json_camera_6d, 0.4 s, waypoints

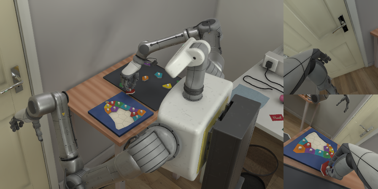R -62 -34 2047, -3 77 64, -80 36 -48, 1, tips 16 38 134, 17 63 136, 7 47 77, -11 44 68. L -451 149 1564, -3 78 63, 86 34 -38, 104, tips 9 10 133, 25 -112 135, 6 -113 135, -11 -113 131. Base. Camera 1341, 3 -77 -63
{"right": {"position": [-0.062, -0.034, 2.047], "rotation": [0.597, 0.525, -0.607, -0.801, 0.361, -0.477], "gripper": 0.001, "thumb": [0.016, 0.038, 0.134], "index": [0.017, 0.063, 0.136], "middle": [0.007, 0.047, 0.077], "ring": [-0.011, 0.044, 0.068]}, "left": {"position": [-0.451, 0.149, 1.564], "rotation": [0.513, -0.528, 0.677, 0.858, 0.342, -0.383], "gripper": 0.104, "thumb": [0.009, 0.010, 0.133], "index": [0.025, -0.112, 0.135], "middle": [0.006, -0.113, 0.135], "ring": [-0.011, -0.113, 0.131]}, "base": [0.000, 0.000, 0.000]}

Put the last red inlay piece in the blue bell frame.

{"right": {"position": [-0.117, 0.031, 1.968], "rotation": [0.820, 0.382, -0.426, -0.571, 0.508, -0.644], "gripper": 0.000, "thumb": [0.016, 0.039, 0.134], "index": [0.018, 0.060, 0.136], "middle": [0.007, 0.047, 0.077], "ring": [-0.011, 0.044, 0.068]}, "left": {"position": [-0.451, 0.149, 1.564], "rotation": [0.513, -0.529, 0.676, 0.858, 0.343, -0.383], "gripper": 0.104, "thumb": [0.009, 0.010, 0.133], "index": [0.025, -0.112, 0.135], "middle": [0.006, -0.113, 0.135], "ring": [-0.011, -0.113, 0.131]}, "base": [0.000, 0.000, 0.000]}
